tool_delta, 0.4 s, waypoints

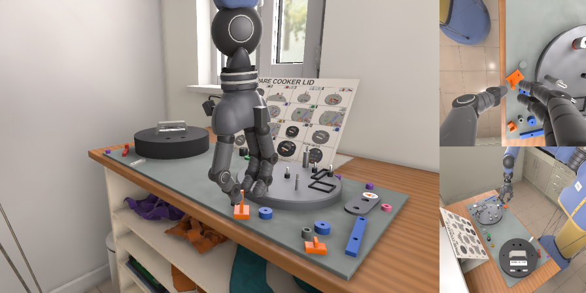R 43 207 452, 7 100 6, 74 -9 67, 19, tips 0 -21 177, 15 20 178, -15 20 178. Base. Camera 278, 0 27 96, 100 1 0

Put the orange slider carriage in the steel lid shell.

R500499509500500500499t500500500i500500499m500500500 B500500500
